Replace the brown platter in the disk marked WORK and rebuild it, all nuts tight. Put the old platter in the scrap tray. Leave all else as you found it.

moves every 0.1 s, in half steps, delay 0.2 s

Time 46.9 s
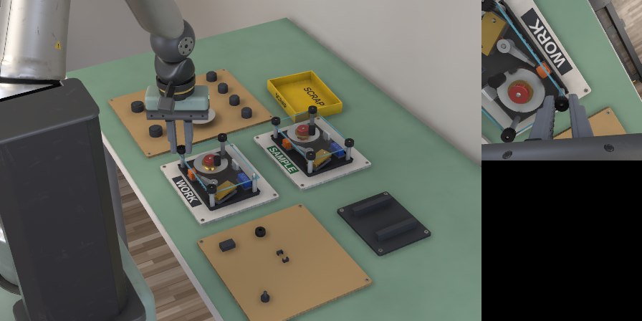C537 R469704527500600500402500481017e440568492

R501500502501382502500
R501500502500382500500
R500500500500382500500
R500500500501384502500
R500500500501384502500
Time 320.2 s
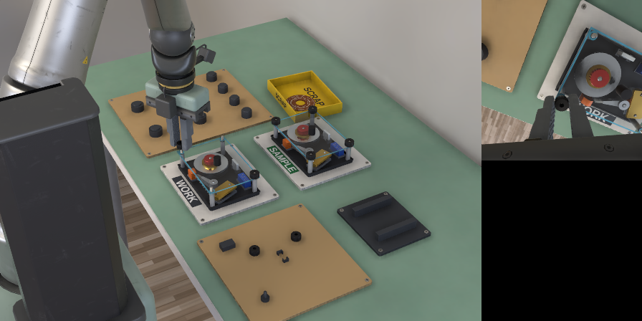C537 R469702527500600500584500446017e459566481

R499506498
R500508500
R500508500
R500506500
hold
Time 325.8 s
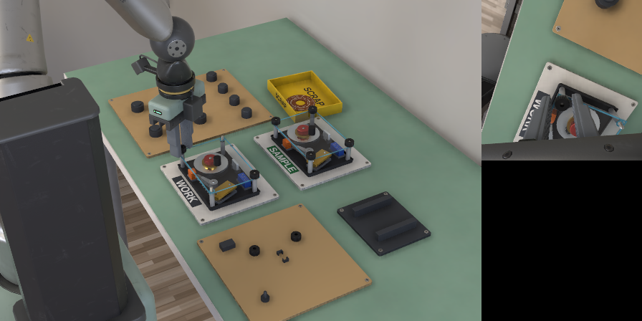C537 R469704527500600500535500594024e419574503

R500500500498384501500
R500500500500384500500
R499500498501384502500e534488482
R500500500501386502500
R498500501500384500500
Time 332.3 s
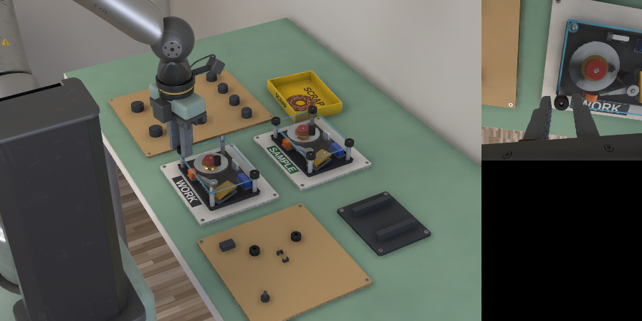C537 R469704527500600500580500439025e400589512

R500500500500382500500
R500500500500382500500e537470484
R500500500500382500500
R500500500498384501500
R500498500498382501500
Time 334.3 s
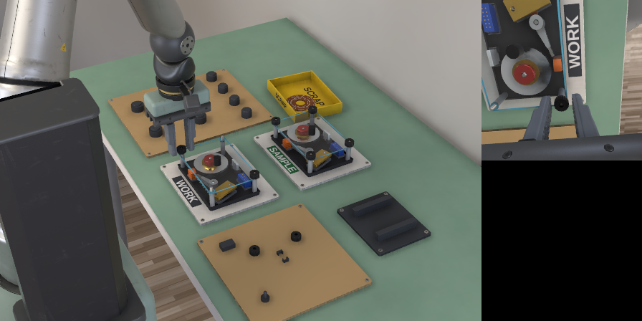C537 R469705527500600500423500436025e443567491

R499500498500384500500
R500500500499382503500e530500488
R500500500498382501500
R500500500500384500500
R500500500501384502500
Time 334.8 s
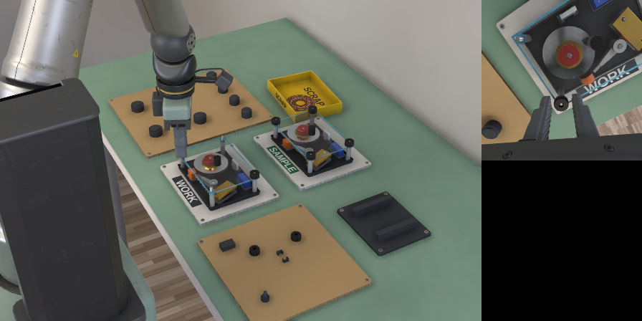C537 R469704527500600499525499403025e452567487

R500500500501392502500
R500500500500432500500
hold
R500500500500498500500
hold
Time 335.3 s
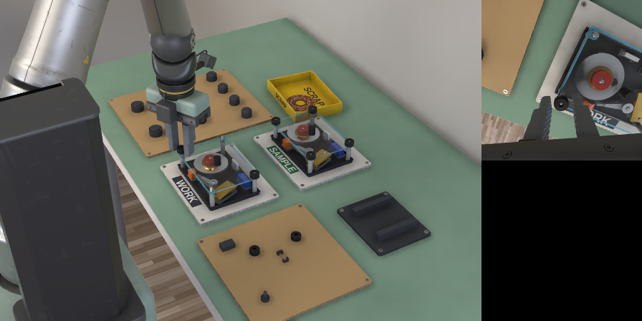C537 R469704527500600500584500446025e459567483

R500500500500502500487
R500500500500510500500
R500500500500526500500
R500500500500562500500
R500500500500598500500
R500500500500616500500
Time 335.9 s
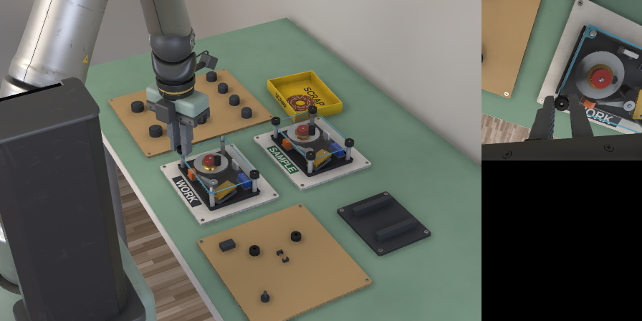C537 R469704527500600500575500434017e457567484

R500500500500618500500
R500500500499618498500
R500500500499616498500
R500500500500616500500
R499500498500618500500e460502520
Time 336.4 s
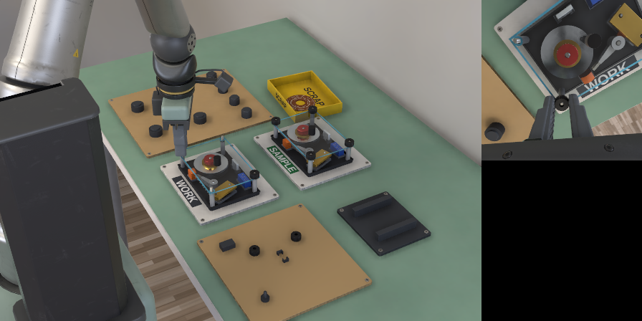C537 R469704528500600500476500403017e448567489

R499500498500618500500
R499500498500616500500
R499500498498616501500
R499500498498618501500
R499500498498618501500
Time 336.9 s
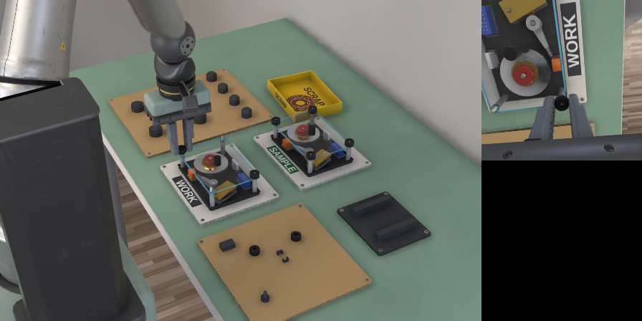C537 R469704528500600501402500479017e438568493

R499500498500618500500
R499500498499616498500
R499500498498616501500
R499500498498616501500e453518524
R499500498500618500500
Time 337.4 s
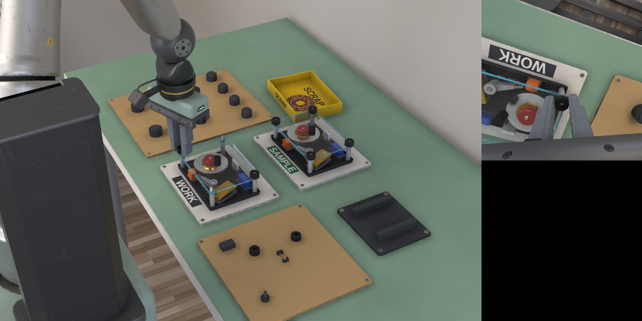C537 R469704528500600500439500579017e428570498

R499500498499618498500
R499500498500616500500
R499500498500616500500
R499500498498618501500
R499500498498618501500
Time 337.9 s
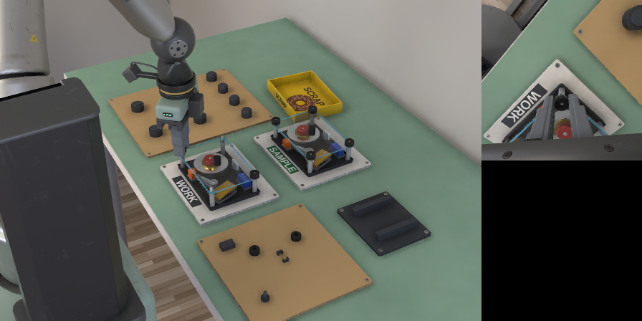C537 R469705527500600501545500589017e416576504

R500500500499618498500
R500500500499616498500e451538525
R500500500500618500500
R500500500500618500500
R500500500499618498500
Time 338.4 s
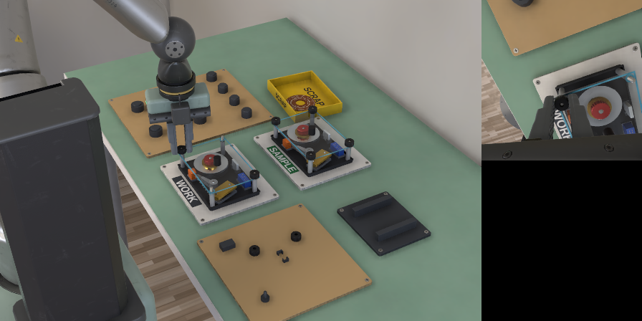C537 R469705527500600500600500499017e404585511

R500500500497616499500
R500500500500608500500
R500500500500568500500e480526509
R500500500500524500500
hold
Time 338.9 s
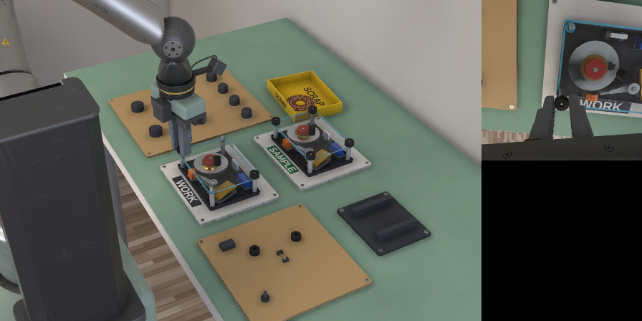C537 R469705527500600500549500413017e396593514

hold
R500500500500490500510
R500500500500474500508
R500500500500440500500
R499500498500406500500
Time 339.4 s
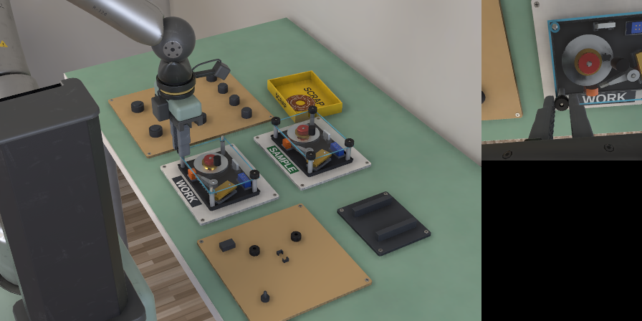C537 R469705528500600500550500413027e397593514

R501500497500392500500
R500500500500390500500e529470486
R501500502500390500500
R500500500500388500500
R500500500500388500500
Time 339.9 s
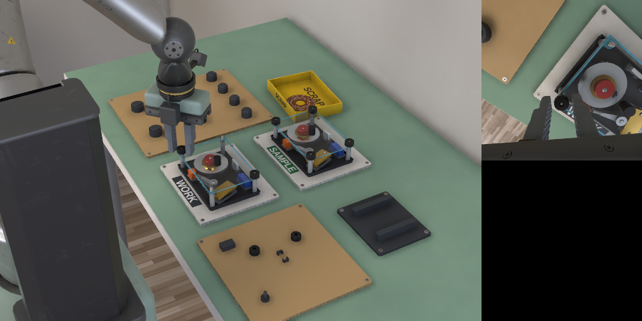C537 R469705527500600500599500486025e405585510

R500500500500388500500
R500500500500390500500
R499500498501390502500
R499500498499390503500e537480484
R500500500500390500500
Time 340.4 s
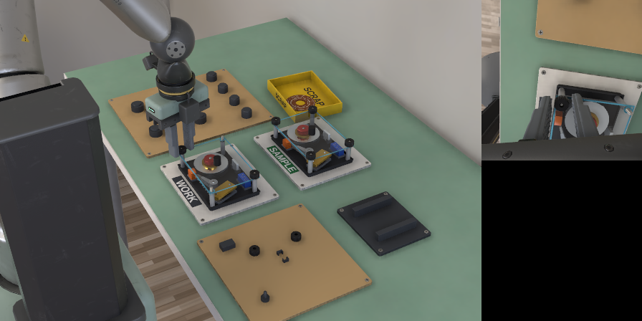C537 R469705527500600500561500579025e417576504

R501500502500388500500
R500498500500388500500
R500500500500390500500
R500500500500390500500
R500500500500390500500
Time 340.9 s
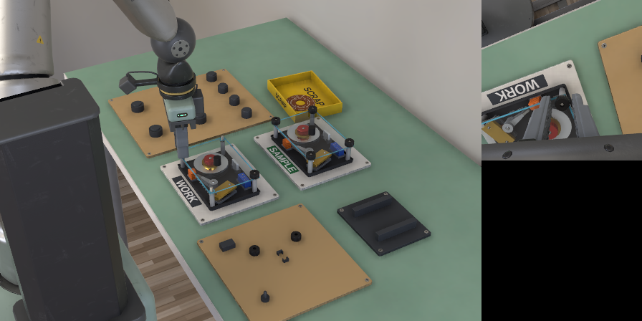C537 R469705528500600500460500592025e427571499

R500500500500390500500
R500500500498390501500
R500500500498390501500
R500500500500390500500
R500500500501390502500e529494486
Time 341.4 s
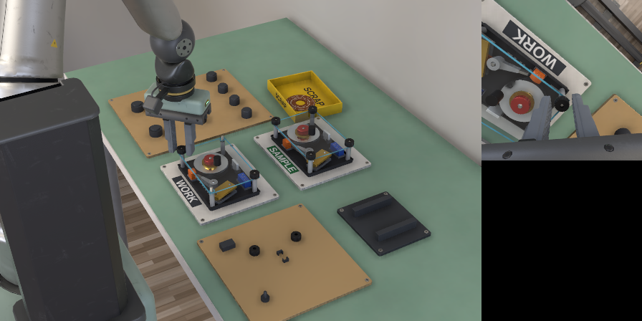C537 R469705527500600500401500511025e437568494

R500500500501390502500
R500500500500390500500
R501500497500388500500
R500500500500390500500
R500500500500390500500
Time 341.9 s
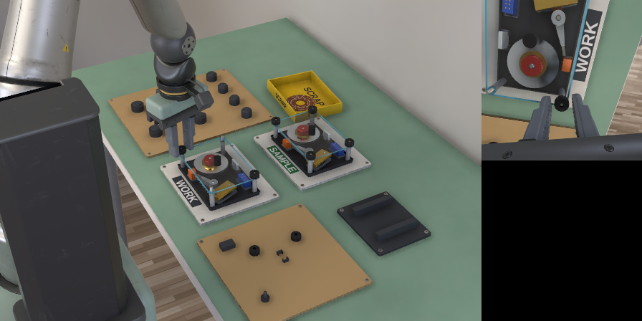C537 R469705527500600500442500419025e446567490

R500500500500390500500
R500500500500390500500
R500500500500398500500
R500500500501436502500
hold
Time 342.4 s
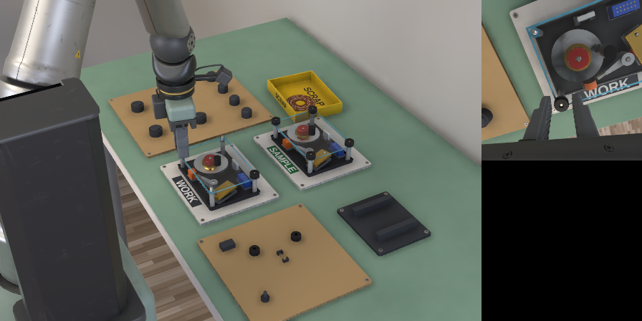C537 R469705527501600500542500409025e454567485

R500500500500498500500
hold
R500500500500502500485
R500500500500510500500
R500500500500526500500
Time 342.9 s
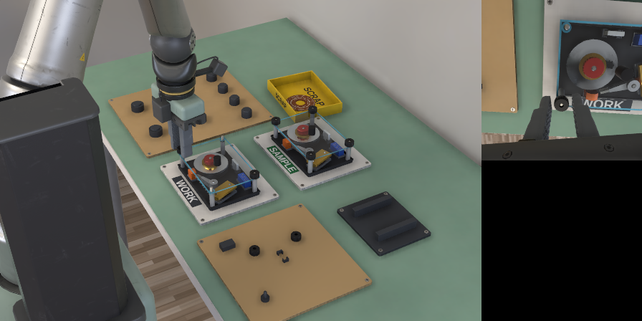C537 R469705527500600500558500418025e456567485

R499500498500562500500
R499500498500598500500
R499500498500614500493e460500520
R499500498500616500500
R499500498498616501500
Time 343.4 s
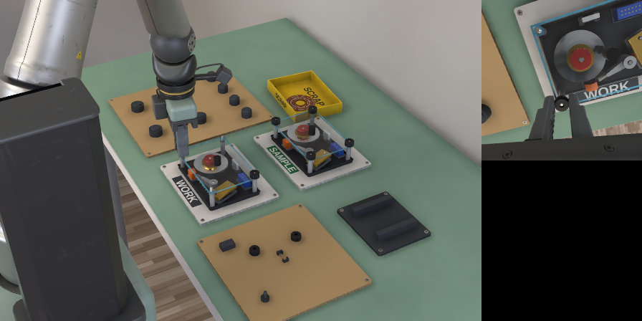C537 R469705528500600500505500400016e450567488

R499500498500616500500
R499500498500616500500
R499500498498616501500
R500500500498616501500
R500500500498616501500
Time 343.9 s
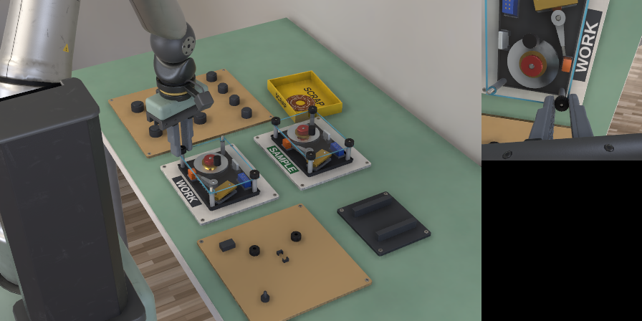C537 R469705527500600500413500451016e441568492

R500500500500616500500
R500500500500616500500
R500500500500614500500e455512523
R500500500500616500500
R500500500498616501500
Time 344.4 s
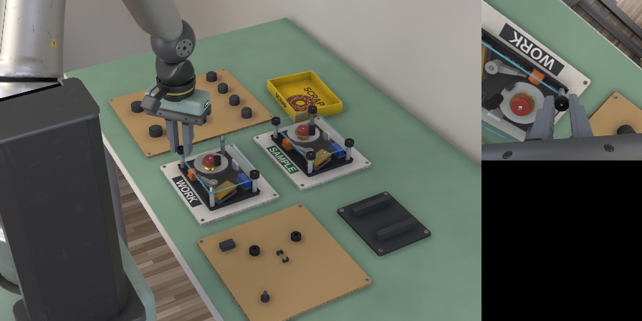C537 R469705527500600500417500556016e430570498

R500500500498614501500
R500500500499616498500
R499500498499616498500
R499500498499616498500
R499500498500616500500
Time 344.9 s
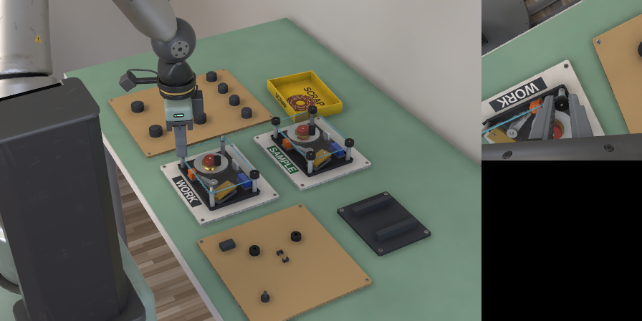C537 R469705528500600500513500599017e419575503

R499500498500616500500
R499500498498616501500
R499500498498616501500
R499500498499616498500e454538522
R499500498499616498500
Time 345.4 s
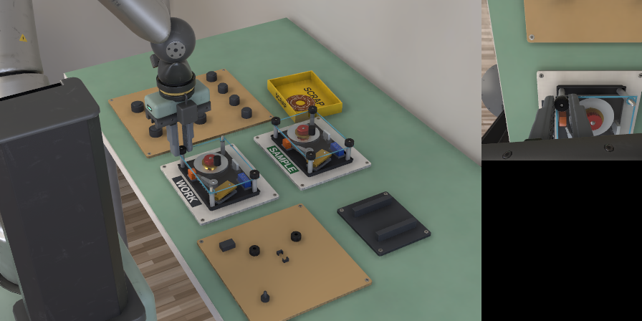C537 R469705528500600500595500533017e408582509

R499500498500618500500
R500500500500618500500
R500500500500612500500e466540518
R500500500500584500500
R500500500498554501500
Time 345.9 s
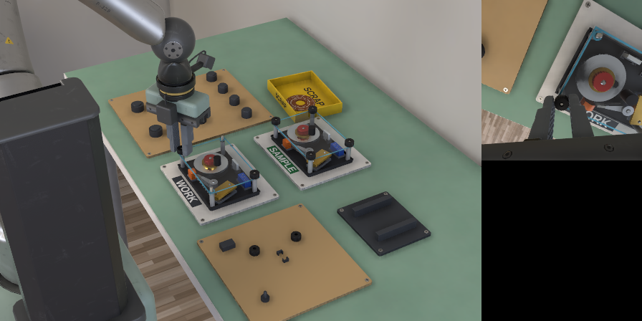C537 R469705527500600500573500431017e398592514

R500502500498526501500
hold
hold
R500502500500500500510
hold
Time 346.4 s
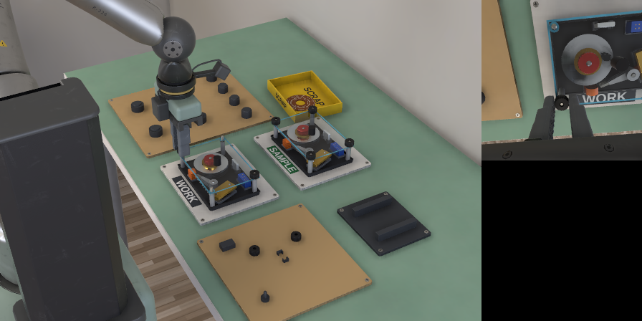C537 R469705527500600500545500411016e396594515

hold
hold
R501496497499496498500
R503476495500480500500
R508460485500460500500
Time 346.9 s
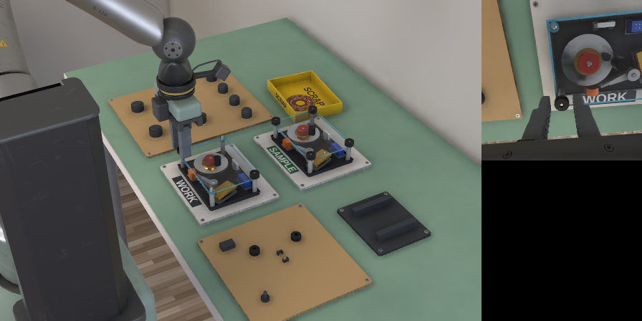C537 R469705527500600500545500411026e396594515

R528466453500442500500
R547484419500428500500
R559494400501416502500
R559498394500408500500
R559500394500404500500
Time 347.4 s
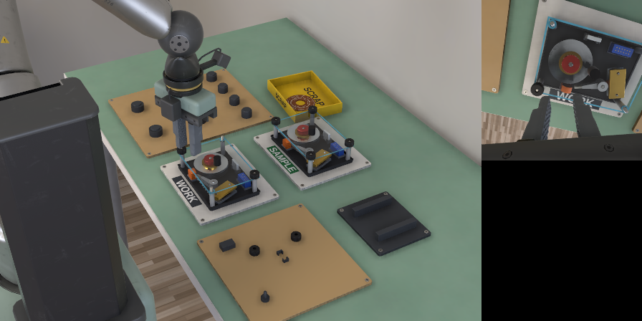C537 R477698514500600500583500444026e410581508

R559500394500402500500
R561500393500402500500
R559502394500404500500
R557518399498412501500e606490456
R550534411498420501500e607506466
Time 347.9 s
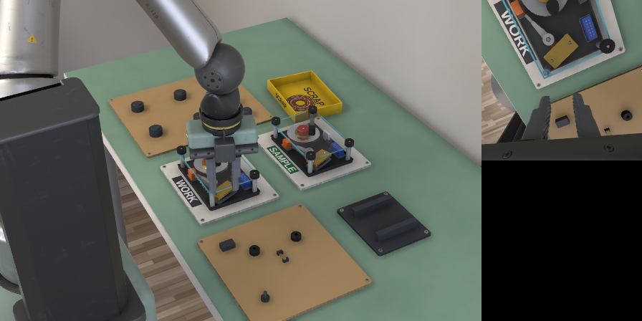C537 R493698485500600501595500531026e440568494

R533546442500434500500e591514476
R516546472500450500500
R504528492499472498500
hold
hold
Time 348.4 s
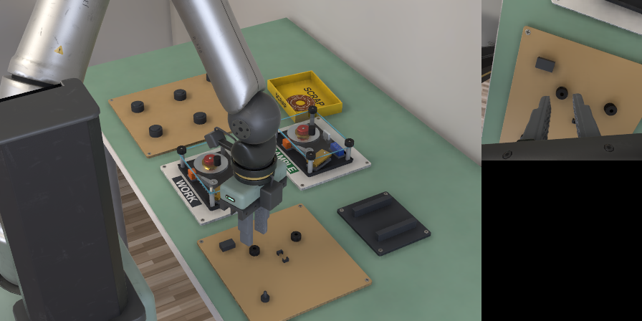C537 R502708469499600500560500580026e461571488

R500500500
R500504500
R500514500
R501524502
R500524500
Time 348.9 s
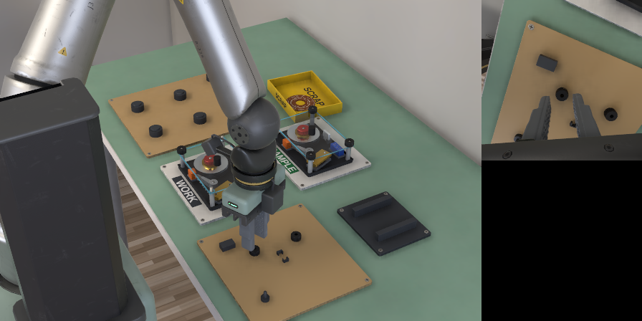C537 R502709469500600500559500581026e462572488

R500520500
R500514500
hold
R500502500
hold
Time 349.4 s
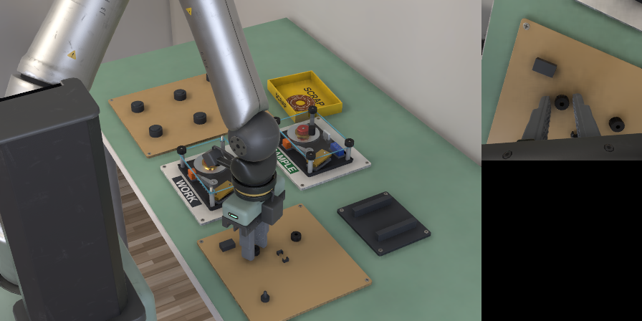C537 R502714469500600500559500581026e467575489

R500500500
hold
hold
Re509492482
Re516486465
Re516486461
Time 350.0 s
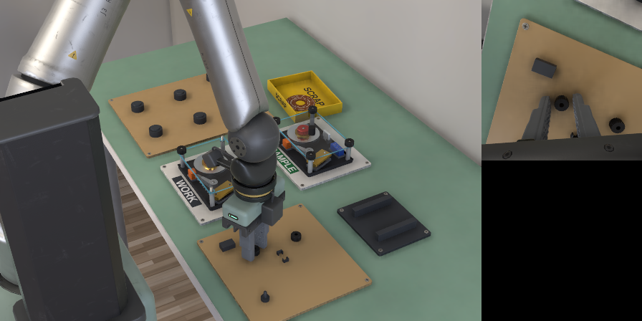C537 R502714469500600500559500581026e468574487

Re515488461
Re514490466
hold
hold
R500500500500500500483
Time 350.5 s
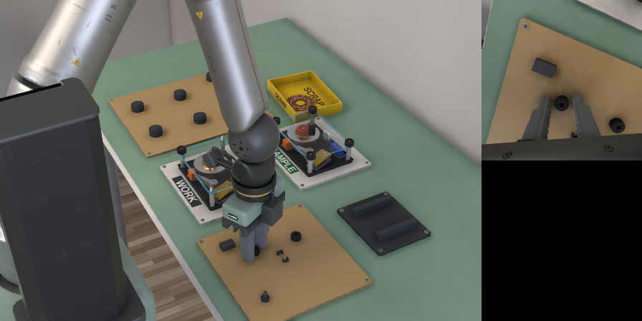C537 R502714469500600500559500581026e471571478

hold
hold
hold
R500500500500498500492
R500492500500468500500
R500482500500424500500
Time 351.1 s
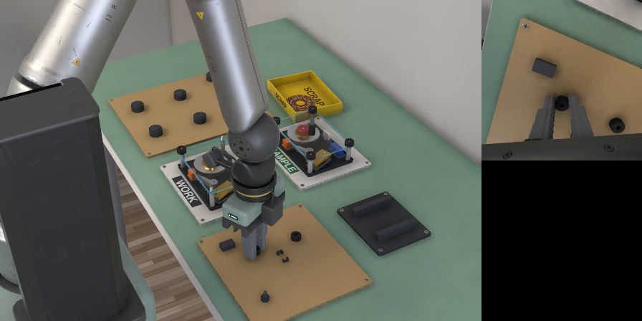C537 R502714469500600500558500581017e471571478

R499470503500396500500
R499458509501388502500
R495450523501386502500
R491448541500386500500
R488458559500388500500
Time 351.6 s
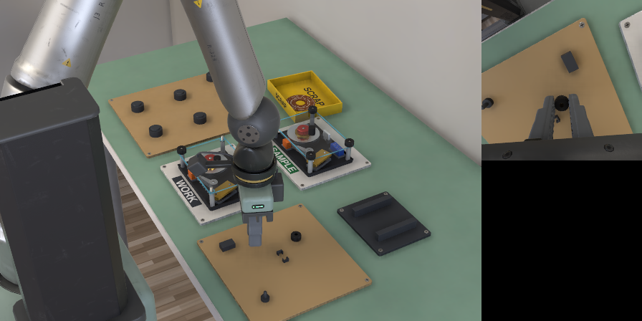C537 R502705471500600501470499595017e464564471

R486472570500388500500
R486486577500388500500
R484494579500388500500
R484500579500388500500
R482500580500388500500
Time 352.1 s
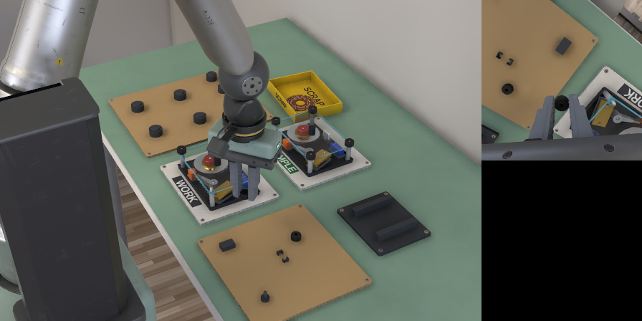C537 R498698490500600500402500518017e457561470

R482500580501388502500
R484500579501386502500
R484500579503386501500
R484500579502388499500
R484500579502388499500
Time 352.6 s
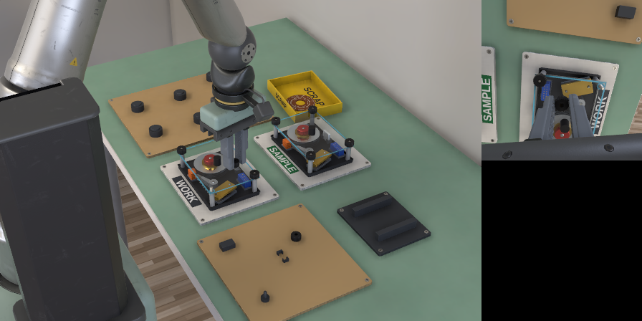C537 R493698512500600500438499421017e461564474

R483500582500386500500
R485502575501388502500
R487506568501388502500
R491512549502386499500
R493518530502388499500
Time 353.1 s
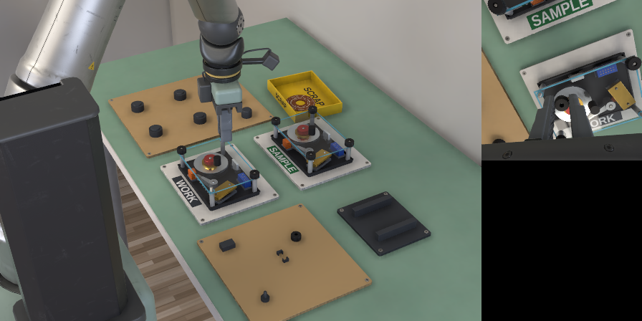C537 R489698533500600499540500409017e469570480

R497516511501418502500
R501508504501464502500
R500502500500492500500
hold
hold
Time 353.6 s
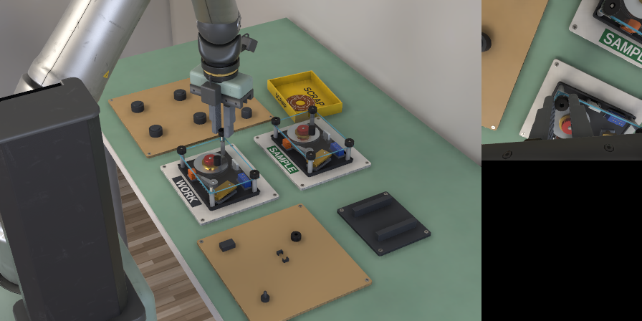C537 R488701537500600500585500447017e475574480

R500502500
R498504501
R497506499
R499506498
R500506500
R502508499
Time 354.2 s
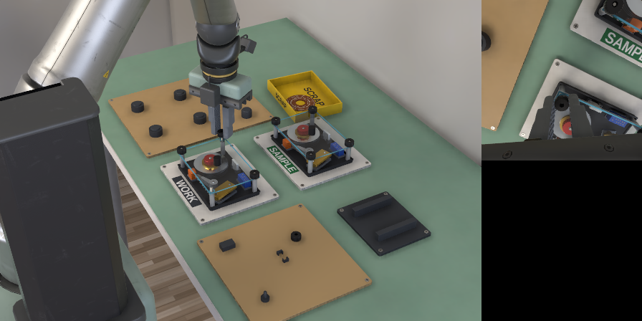C537 R488702537500600500585500447017e475574481

R502512499
R502514499
hold
R500516500500500500500
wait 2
R502506499
R500488500
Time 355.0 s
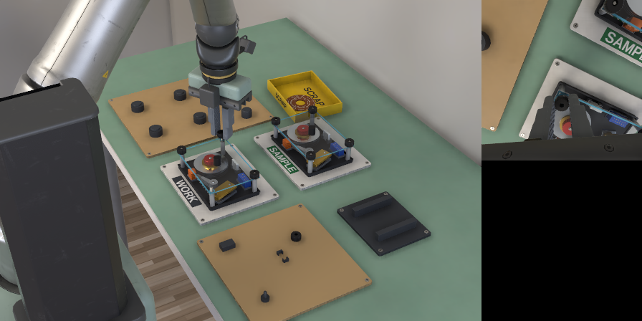C537 R488703537500600500585500447017e475575481

R499486498
hold
R500488500
R500502500
R500508500
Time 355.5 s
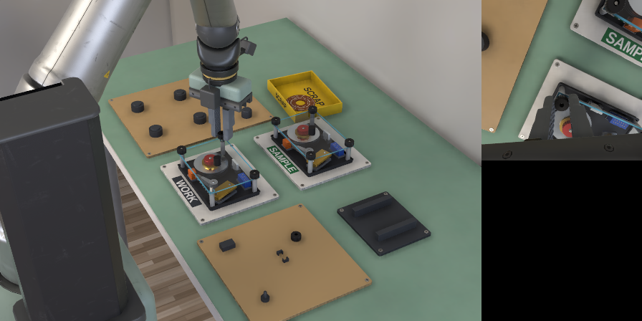C537 R488702537500600500585500447017e475574480

R500508500
R500508500
R500506500
hold
hold
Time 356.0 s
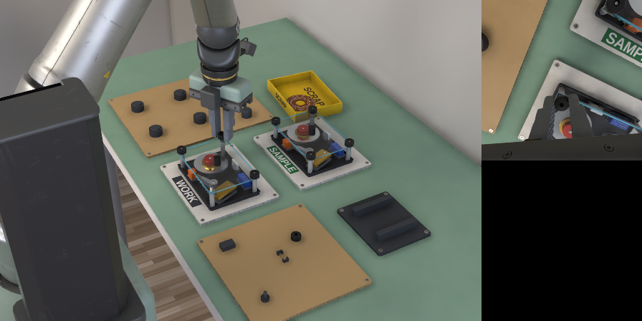C537 R488704537500600500585500447017e475575481

R500504500500550500500
R500504500500598500500
R499504498500616500500
R499504498500620500500
R499504498499620498500
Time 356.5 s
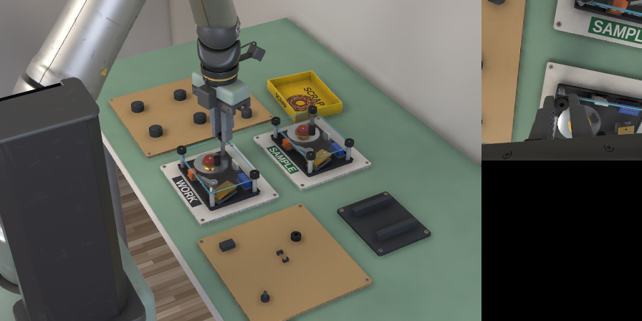C537 R488704537500600500552500414017e470574485

R499504498499620498500
R499504498500620500500
R499504498500620500500
R499504498498620501500
R499504498498620501500
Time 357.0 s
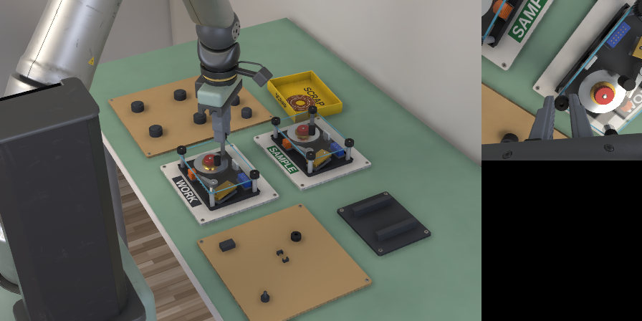C537 R488704537500600500445500417017e460573491

R499504498500618500500
R499504498500618500500
R499504498498620501500
R499504498498620501500
R499504498500618500500
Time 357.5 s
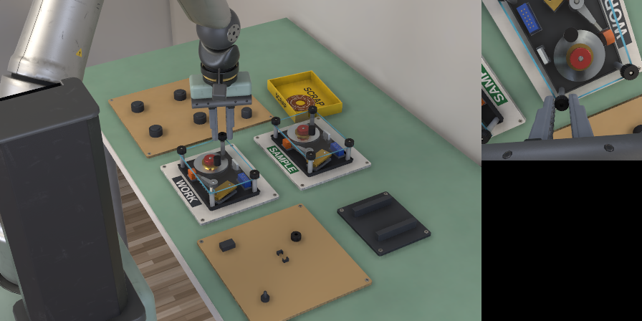C537 R488704537500600500401500513017e451573497

R499504498500620500500
R499504498498620501500
R499504498498620501500
R499504498500620500500
R499504498500620500500
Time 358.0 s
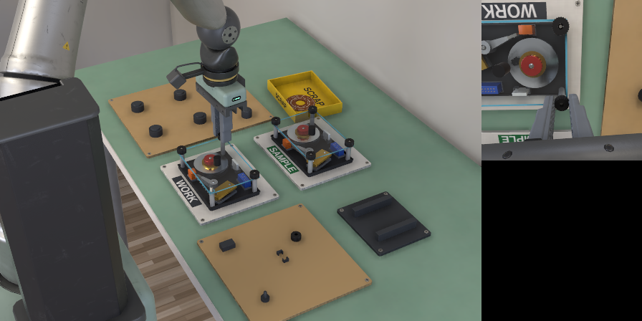C537 R488704537500600500469500595017e441576503

R499504498498618501500
R499504498498620501500
R499504498499620498500
R499504498499620498500
R499502498498620501500
